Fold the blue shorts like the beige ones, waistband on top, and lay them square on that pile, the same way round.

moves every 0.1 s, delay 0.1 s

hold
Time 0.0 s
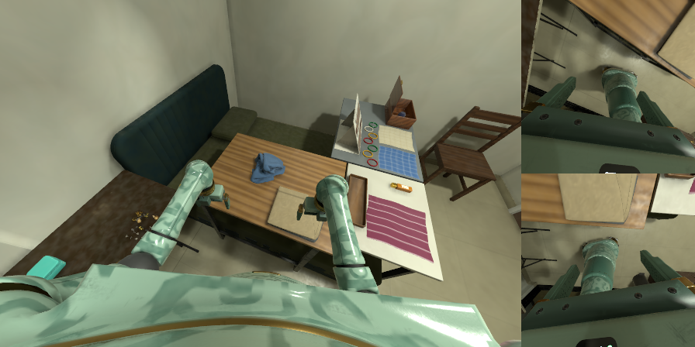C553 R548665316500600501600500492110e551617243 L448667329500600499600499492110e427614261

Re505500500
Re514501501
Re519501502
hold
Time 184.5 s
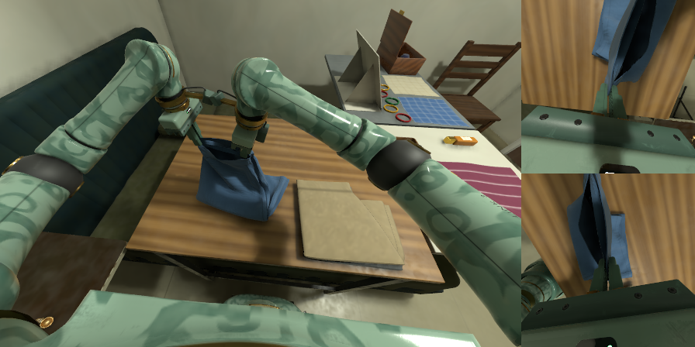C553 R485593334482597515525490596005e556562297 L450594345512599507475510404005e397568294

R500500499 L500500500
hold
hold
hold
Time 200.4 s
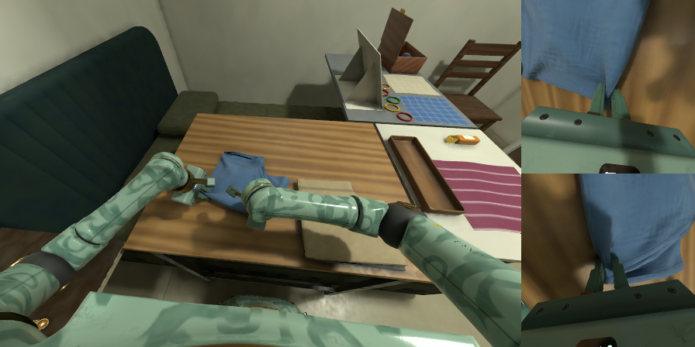C552 R496638311497595532523469592012e568591282 L449638326520594526470532410012e391599258

R502504503502500500494 L501503502502500499494
R502503502501500500494 L501503501501500500494e503504497
R502504502500501499495 L501504500500500500495
R502504502500501499495 L501504500499500500495
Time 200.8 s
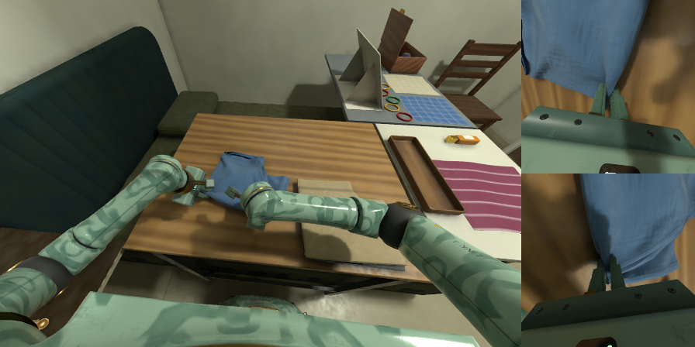C552 R496638311497593536522465591009e568591281 L449638327521593530470536411010e391600257

R501504502499500500495 L500504500499500501495
R502505501499500500500
hold
hold
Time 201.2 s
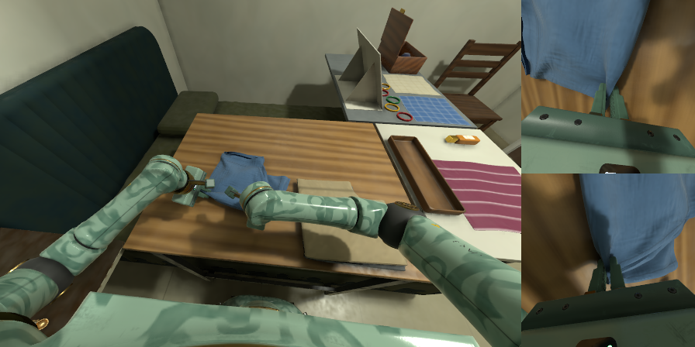C552 R496638311498593536522465591009e568591282 L449638327521593531471536411009e391600257

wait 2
R502500502 L500500500
R502495503 L501494501
R502488503 L501488502499500500500
R502482503 L501481503
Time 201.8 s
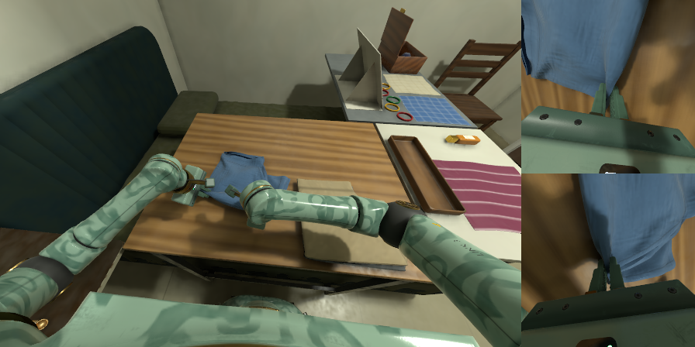C553 R496636311498593536523466591007e568589282 L450636326521593530470535411009e391599258

R502478505499500500500 L502477506499500500500
R503477508498500500500 L503477508498500501500
R504477510 L503477510498500501500
R504477512498500501500 L504477511498500501500e506492521
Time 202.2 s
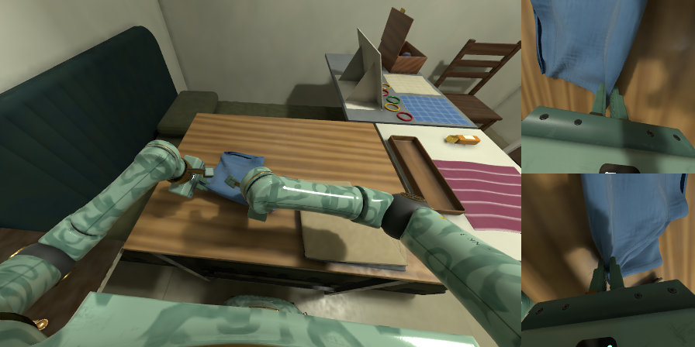C553 R497627314498594534523468592007e569584286 L450627329520594528470533410008e391595266

R504478512498500501500 L504477512498500500500
R505478512498500500500 L504478513498500500500
R504478512498500500500 L504478512498500501500
R504478512498500500500 L504478512498500501500
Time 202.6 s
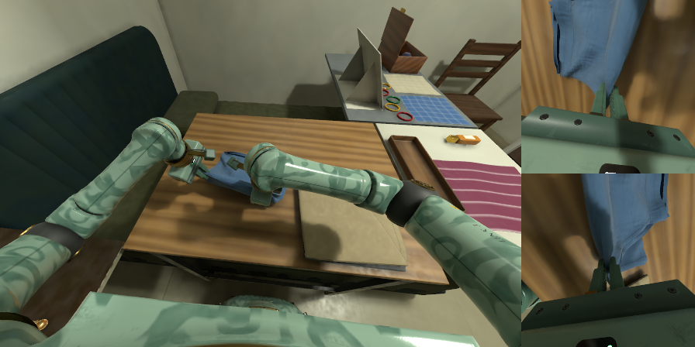C553 R499618319497595531523470593007e570579288 L452618334520595525470530409008e393592273

R504478512498500500500 L504477511498500500500
R504479512498500500500 L504478511498500500500
R504480511498501501500 L504479511
R504481510 L503481510499500501500
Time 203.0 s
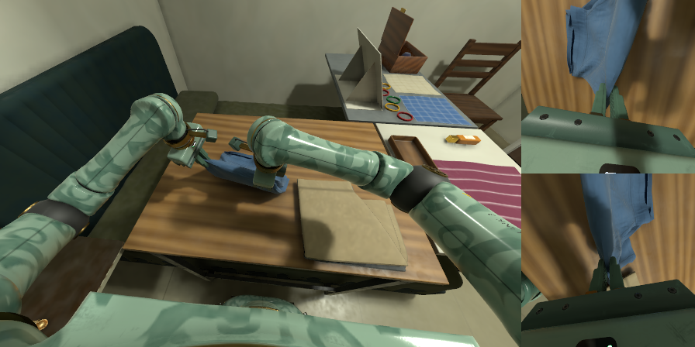C553 R500609324497596528523473594007e570572292 L454609339519596522470527409008e395585282

R503485508499500500500e500492503 L503484508498500501500
R502489506e499495502 L502488506
R501494502499500500500e499498501
Re500499501 L500498500
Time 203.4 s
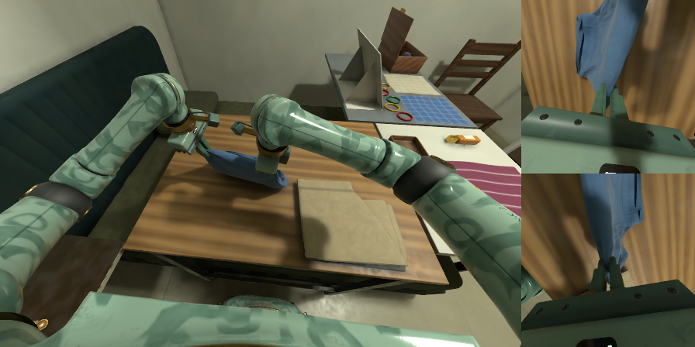C553 R501603328496596526523475594007e570569294 L455602343517596520469525408008e397580288

hold
hold
hold
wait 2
R500496500e503488501 L500495499e497491500
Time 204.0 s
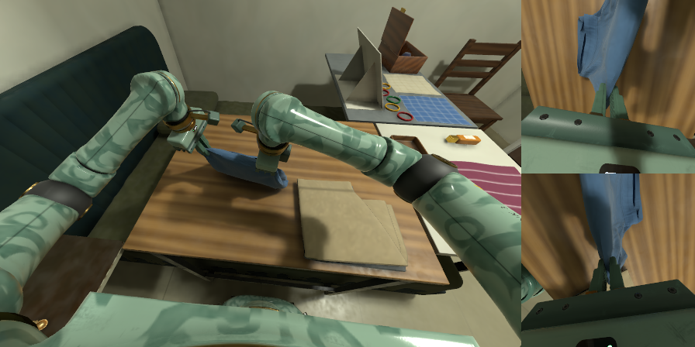C553 R501602328496596526524476594007e570568294 L455602343518596520470525408008e397580288

R500489499e505473501 L500488499e492477500
R500481499e505464500 L500481499e490466499
R500477498501500500500e504460499 L500476498e491462498
R501473499e503458498 L500472499e492460499
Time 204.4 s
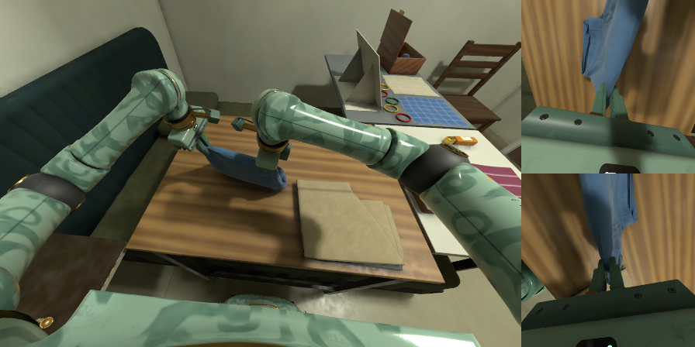C553 R502601330496596526524476594007e572562296 L455601345517596520470525408008e395575289

R501473499e502462497 L499473499e495464498
R500476499e500468496 L500477499e497469497
R500479499e499472496 L500479499e498472497
R500479499e499472496 L500478500e499473497
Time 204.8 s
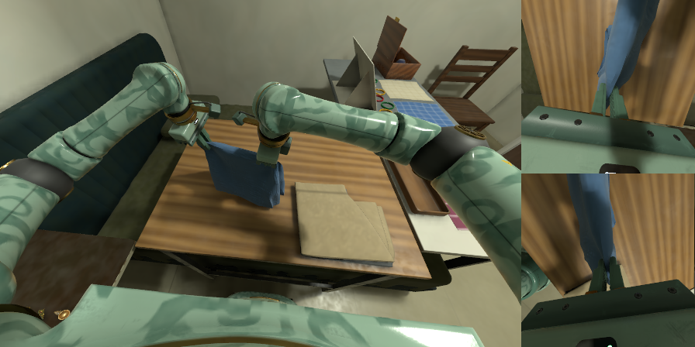C553 R502600333496596527524475594007e573556298 L455600348517596520470525408008e393569292

R500479499e499472496 L500478500e499474497
R500479500e499473496 L500478500e499474497
R500480499e499474496 L500480499e499475497
R501480499e499475496 L500480499e499475497
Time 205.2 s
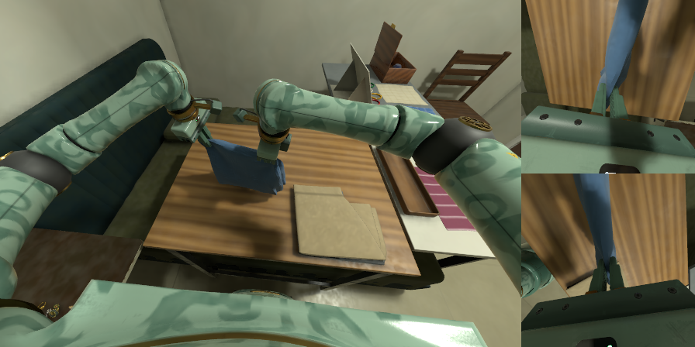C553 R502600336496596527524475594007e573553299 L456600351517596520470525408008e393566294

R501479500e499474496 L500479499e499474497
R501479500e499473497 L500479500e499474497
R500480499e498473497 L500479500e499474498
R500483499499500499500e498476497 L500483499e499476497
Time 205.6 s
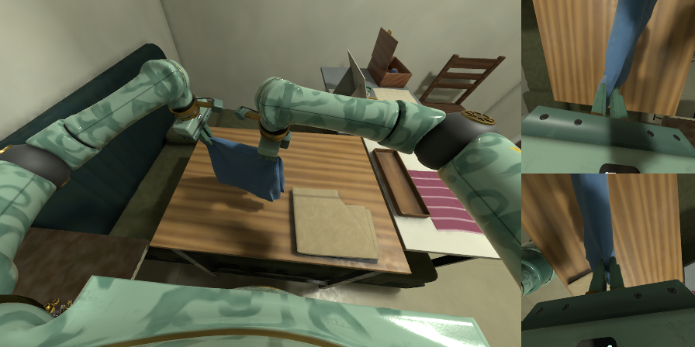C553 R502601339496596527524475594007e573551300 L456600354517596520470525408008e393564296

R500488500e498480497 L500488500e499480497
Re499489498 Le499489498
hold
hold
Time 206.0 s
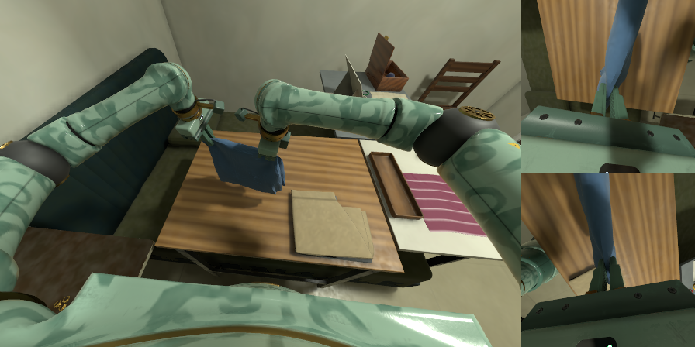C553 R503603341496597526524476594007e572550301 L456603356517596520470525408008e394563297

hold
hold
hold
hold
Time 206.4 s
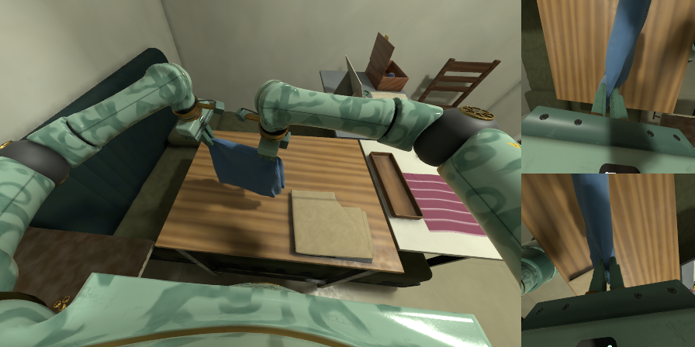C553 R503603340496597526524476594007e572550301 L456603356517596520470525408008e394563297

hold
hold
hold
hold
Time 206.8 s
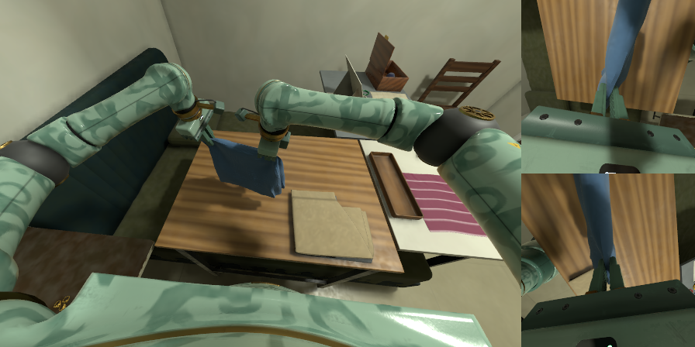C553 R503603340496596526524476594007e572550301 L456603356517596520470525408008e394563296

hold
hold
hold
hold
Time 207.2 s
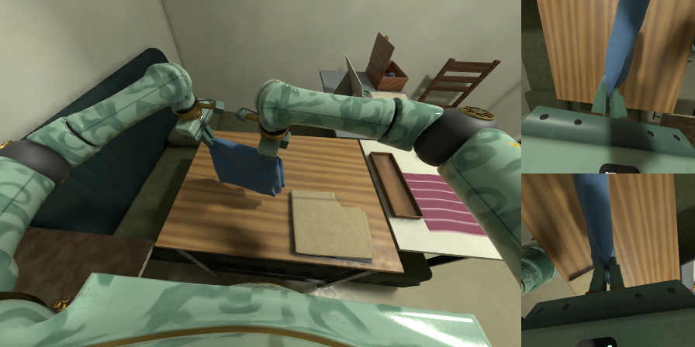C553 R503603340496596526524476594007e572550301 L456603356517596520470525408008e394563297

hold
hold
hold
hold
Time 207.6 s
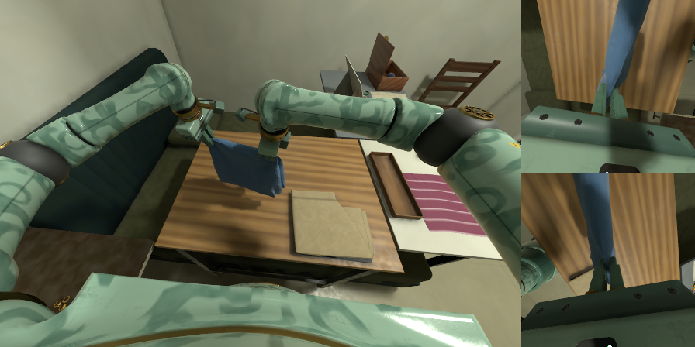C553 R503603340496596526524476594007e572550301 L456603356517596520470525408008e394563297

hold
R506499499501499500500 L506499499
R514499500 L512498498501499499500
R522498501501498500500 L520498498502498499500
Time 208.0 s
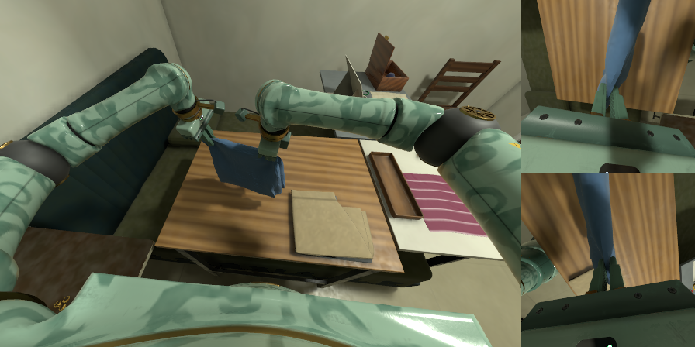C553 R504603340496596526523475594007e573550301 L457603356518596520470525408008e394563297

R527498502502498500500 L526498498502498499500
R531498503503497499500 L529498498502497500500
R533498503503497499500 L531498498502497500500
R533498503502497499500 L532497499503497499500
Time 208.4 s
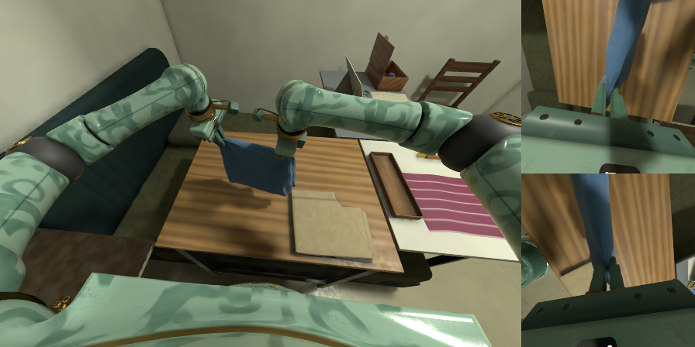C553 R514602341495596529520472594007e583550298 L467602355518596523473527408008e400564300

R533499504502497499500 L532498499503497499500
R533499504502497499500 L532498499503497499500
R533498504503497500500 L531498499503497499500
R533498505503497500500 L531498499502497499500
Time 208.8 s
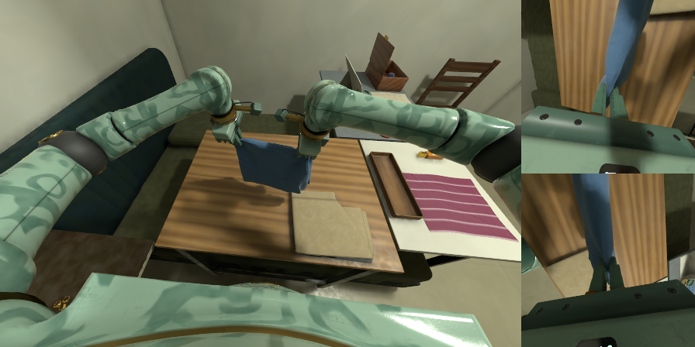C553 R530602343494594532515469594007e598552290 L482602355517594528478531408008e412564305

R533499505502498499500 L532498499502497499500
R533499505503498499500 L532499500503497499500
R533499506503497499500 L531499501504497499500
R533499506503497499500 L531498502504497499500
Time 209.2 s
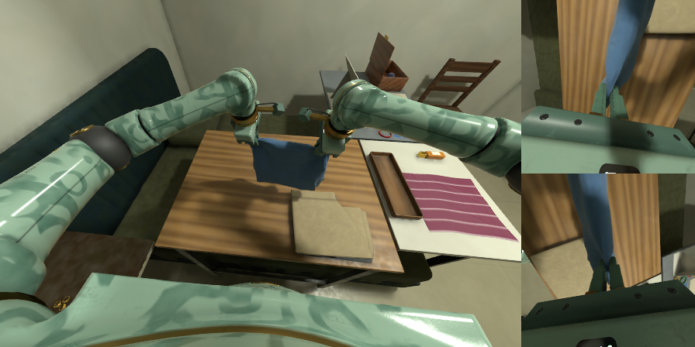C553 R542602346493593535512466593007e605552285 L494602355517594531482534408008e420564308

R532499507503498500500 L531498503503498499500
R532500508503498500500 L531499504503498499500
R532500509503498499500 L531499504503497499500
R532500509503497499500 L531499504504497499500
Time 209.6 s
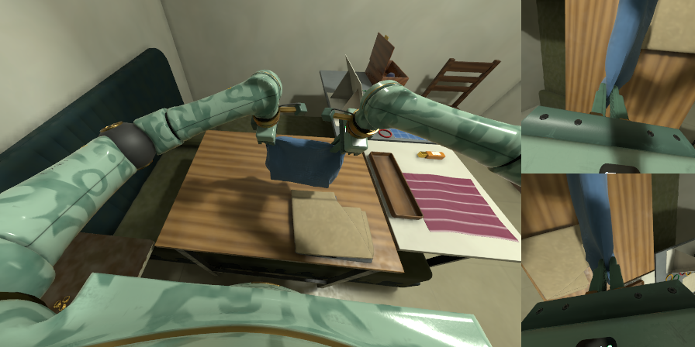C553 R556602349492592539508462592007e612553278 L508602356516592536485538409008e432563310

R532499509503497500500 L531499505504498499500
R532499508504498500500 L531500505503498500500
R532500508504498499500 L531500505503497499500
R532500508503497499500 L531499504504497499500
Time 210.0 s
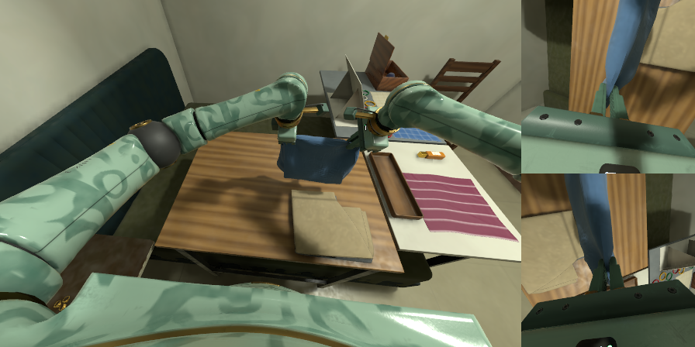C553 R570602353491590543505458590007e618554272 L521602359515590540489542410008e446562310

R531501507503497500500 L531500503504498499500
R530502507503498500500 L529502502504498500500
R527503506503498499500 L526503501503497500500
R521504504503498499500 L521503501503497499500
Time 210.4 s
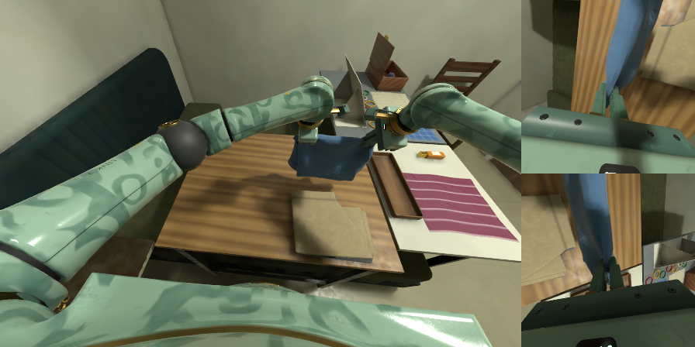C553 R583603357489588546501454589007e621555267 L534603360514588545493546412008e460560307

R515503503502498500500 L515503501
R508501502 L507501501
hold
hold
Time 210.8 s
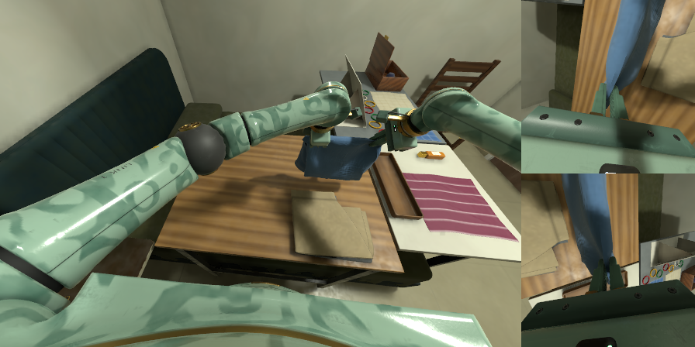C553 R590604358488587548498452588007e622556265 L541604361513587547495548413008e468559304

L499499499
hold
hold
L499499499
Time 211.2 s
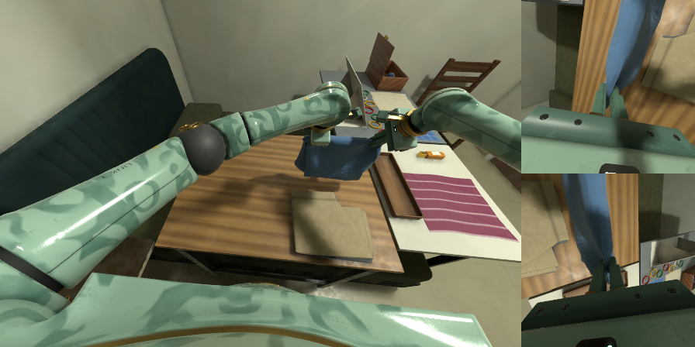C553 R590604358488587548499452588007e622556265 L541604361513587547495548413008e468559304

hold
hold
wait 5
R500504497 L499503497
R499509496 L499509495
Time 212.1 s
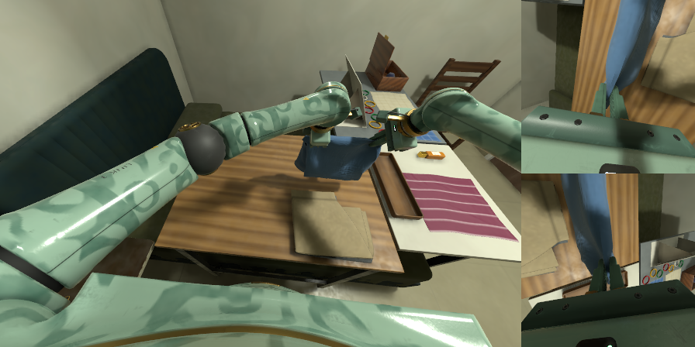C553 R590605358488587548499452588007e622556265 L541604361513587547495548413008e468559304

R499515493 L499515494
R499519492 L498519492
R498522489 L498522489
R498522487 L498523488
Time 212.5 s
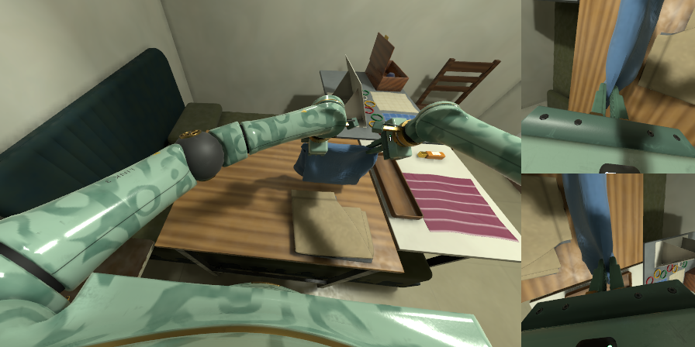C553 R590613355488587548499452588007e623559262 L541613357513587547495548413008e466565303

R499522486499500500500 L498523486499500500500
R499522485 L499522484498500500500
R499522483498500500500 L499522483
R499522482 L498521483498500500500
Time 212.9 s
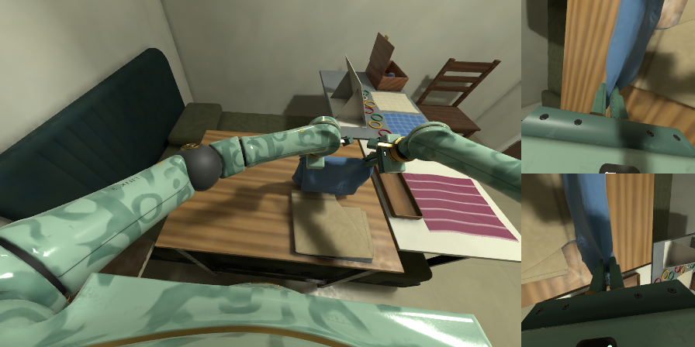C553 R589622350488588547499453588007e624561259 L540622352513588546495547412008e465569302

R498521481498500500500 L498521482
R498520481498500500500 L498521481498499500500
R498519481498500500500 L498520480498499500500
R499519480498500499500 L498519480497500500500
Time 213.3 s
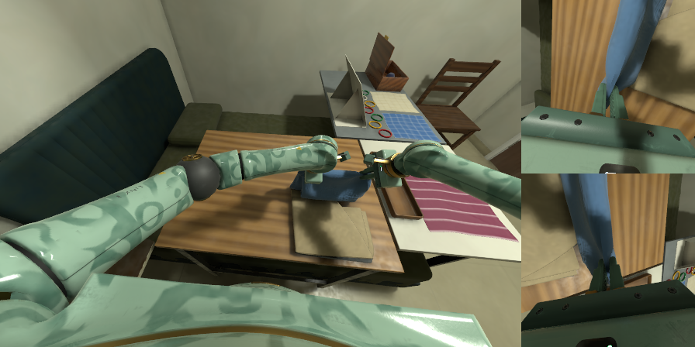C553 R589631342488589544499456590007e625563256 L540631344513589543496544410008e464575300

R499518479497500499500 L498518480497500500500
R498518479497499500500 L498518479497500500500
R498518478497499500500 L498518478497500500500
R498517478497500500500 L498518478497500500500e497508496
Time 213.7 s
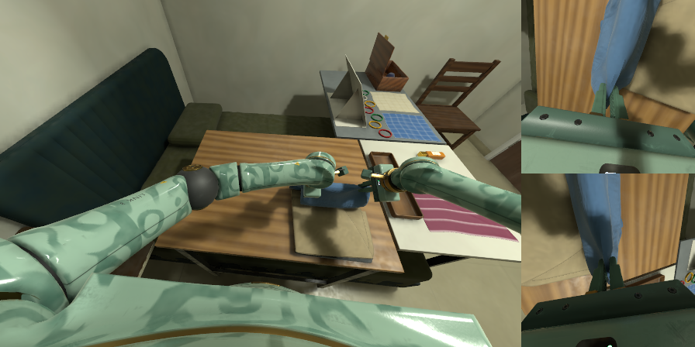C553 R588639333488591540498459591007e626565252 L539639335513591540495540409008e462581297

R498517478497500500500 L498517477497500500500
R498517477497500500500 L497516478497500500500
R498516477497500500500 L497516477497500501500
R498515476497500500500 L498516477497500501500
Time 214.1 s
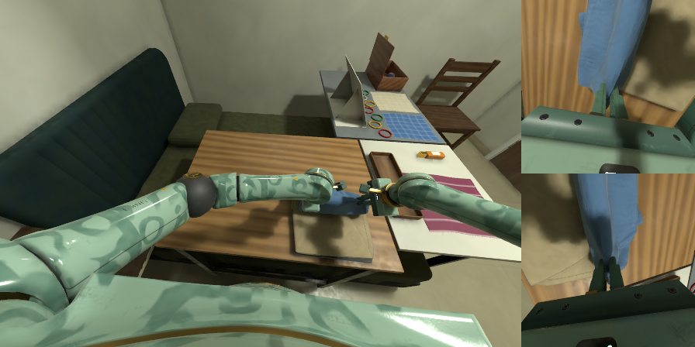C553 R587647323488593536499464593007e627566248 L538647326513593536495537407008e460585295

R498515477498500500500 L499515476497500500500
R498515476498500500500 L498515476497500500500
R498515476497500500500e502499494 L497515476497500500500
R498514476497500500500 L498514476497500500500
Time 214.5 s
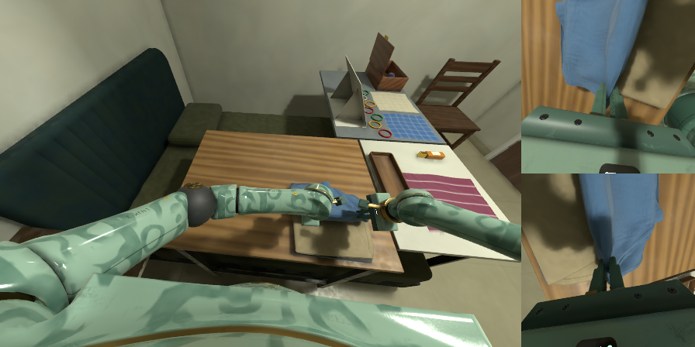C553 R587654314488594533499467594007e628567244 L538654316512594532495533406008e460589292

R498513476497500500500 L498514475497499500500
R498513474497500500500 L498513475497500500500
R498513474497499500500 L498513475497500500500
R498512475497499500500 L498513475497500500500
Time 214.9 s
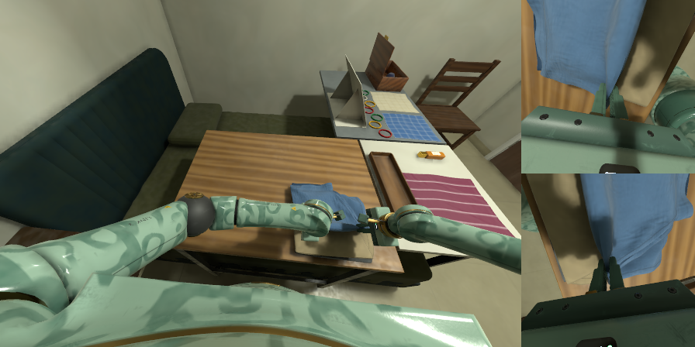C553 R586660303488595529499471596007e629567241 L537660306512595528495529404008e459594288

R498511476497500500500 L498511476497500500500
R498509478497500500500 L498509477497500500500
R498507481 L498507481
R499505486498500500500 L498505486498500501500
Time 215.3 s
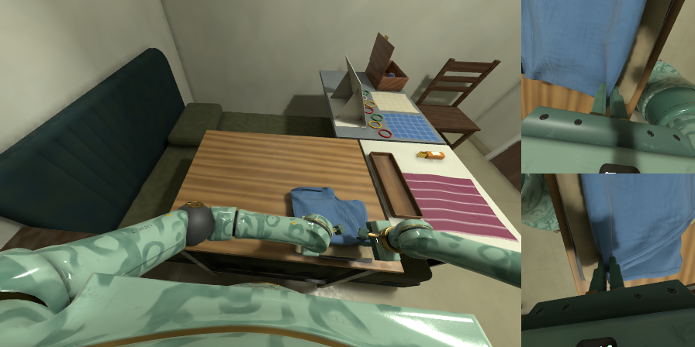C553 R585664294488596525498475597007e629567238 L536664296512596525495525403008e458598284

R499503492 L499503493
L500501497499500500500e501499502
hold
hold
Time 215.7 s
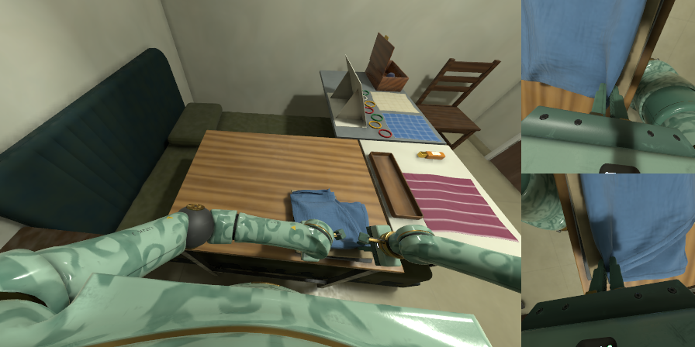C553 R585665291488596524498476597007e629567237 L536665293512596524495524403008e458598283

R500499499500500499511 L500499499500500500510
R500499499500500499524 L500499499500500500522
R500498500 L499498499
R500498500
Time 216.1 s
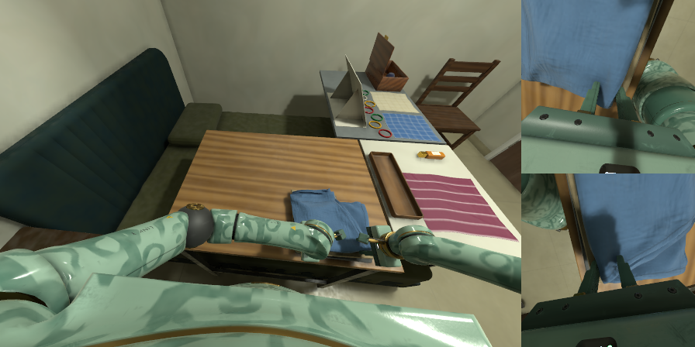C553 R585665291489596524498475597031e629567237 L536665293512596524495524403030e458598284

R500497499 L500497500
R500495498 L500495499
R500490496 L499490496
R501485495500500501504 L497486495500500500505
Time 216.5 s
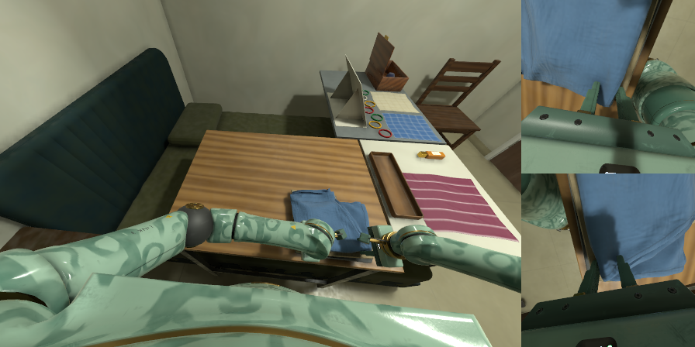C553 R585663290489596524498476597031e630565236 L536663292512596524495524403030e457598284

R502480493 L497480494
R502476492500500500505 L497476492500500500508
R503474492 L496474493
R504475492 L496475494
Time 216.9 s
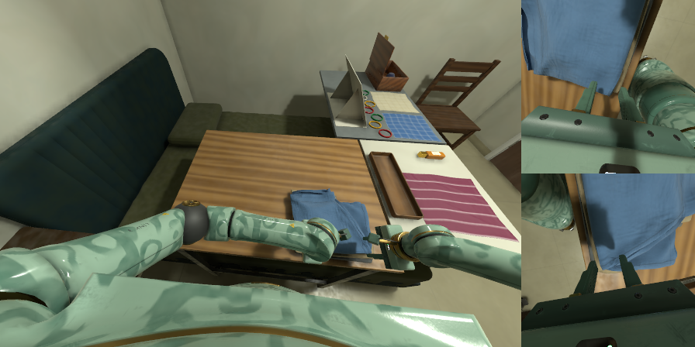C553 R586654287489596524499476597040e632560232 L535654290512596524495524403040e456598285

R502485495 L497484497
R500495498 L499495499
L500500500
hold
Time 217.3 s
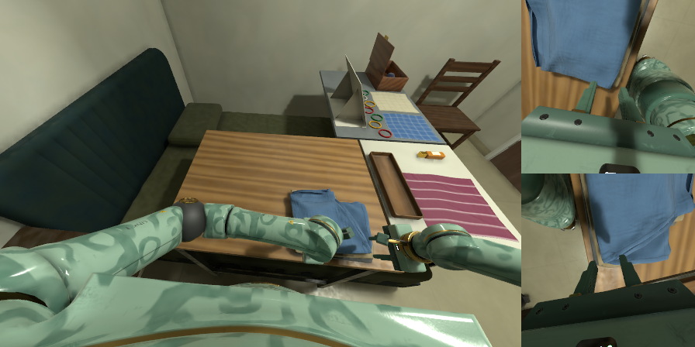C553 R587649285489596524498476597040e634555229 L534649289512596524495524403040e455597286

R500498499500500500508 L499499500500500500509
R502493497 L494494501499500500500
R505485495500500500526 L488487503497500500521
R508477492 L479480505495500500500
